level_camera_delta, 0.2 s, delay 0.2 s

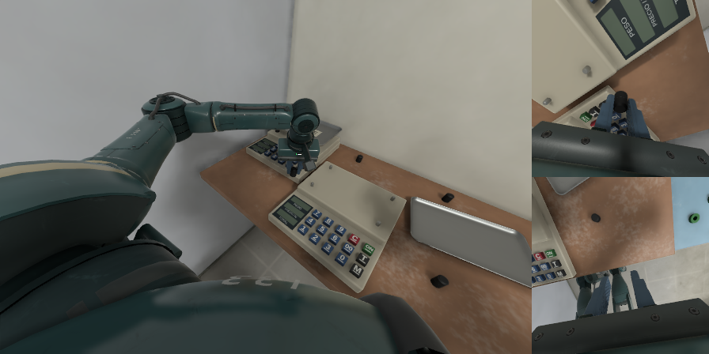R 373 283 13, 0 100 1, 72 0 -70, 34. L 91 386 431, 2 98 22, -100 0 5, 21. Base. Camera 496, 0 70 72, 100 0 0

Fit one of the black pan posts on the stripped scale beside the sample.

R500500500 L560496478502521500489
